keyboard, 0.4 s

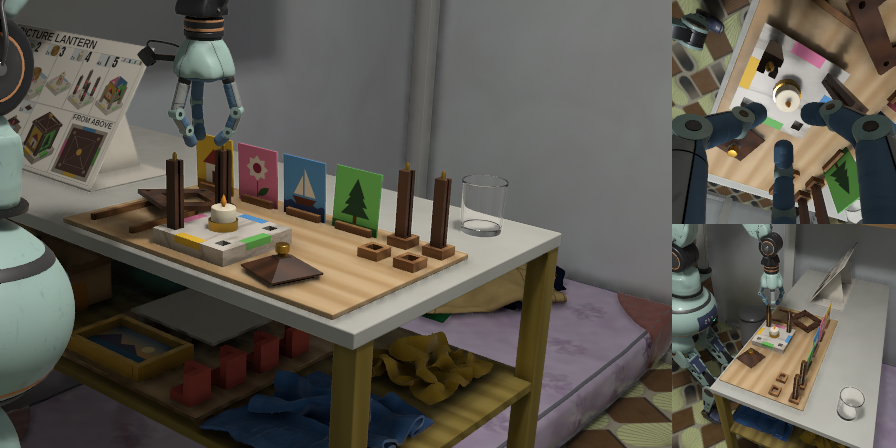R -189 332 1458, 0 100 2, 64 -2 76, 33, tips 0 -25 147, 21 12 146, -21 12 147. Base. Camera 1298, 1 30 95, 100 -4 0

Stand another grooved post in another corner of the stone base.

> d93 r23 w10 z2
